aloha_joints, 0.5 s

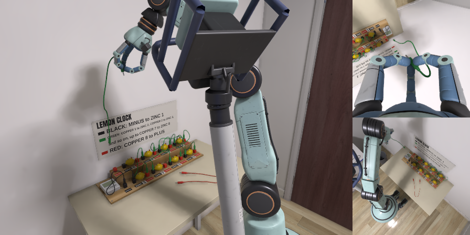R joints -32 -3 48 5 92 -13, 374 233 621, 40 44 -80, 58 56 60, 8, tips 0 -11 132, 11 6 132, -11 6 133. Torso joints 195. Base. Camera -300 563 697, 72 -60 -34, -65 -76 -4
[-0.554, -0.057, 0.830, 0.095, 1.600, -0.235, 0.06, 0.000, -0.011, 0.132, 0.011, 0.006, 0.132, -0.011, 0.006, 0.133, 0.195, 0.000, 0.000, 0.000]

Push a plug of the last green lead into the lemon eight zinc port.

[-0.553, -0.018, 0.730, 0.097, 1.661, -0.233, 0.00, 0.000, -0.010, 0.132, -0.004, 0.003, 0.120, 0.005, 0.003, 0.121, 0.195, 0.000, 0.000, 0.000]
